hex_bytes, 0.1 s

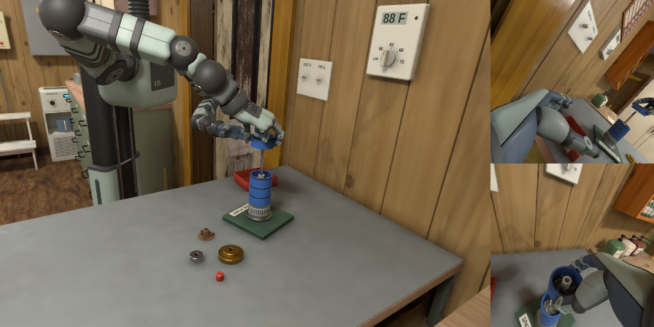R 52 234 756, 14 87 47, 96 0 -28, 51, tips 12 8 105, 20 72 105, 5 72 105, -8 36 47. L -25 337 1112, 8 3 -100, -100 1 -8, 80, tips 12 7 104, 18 -86 105, 3 -85 105, -10 -86 102. Base. Camera 470, 2 37 93, 100 -4 0

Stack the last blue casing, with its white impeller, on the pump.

80A7F88148008008008AC80080080080080080080080080080080080080080080080080080003C800800800800800800800800800800800800800800800
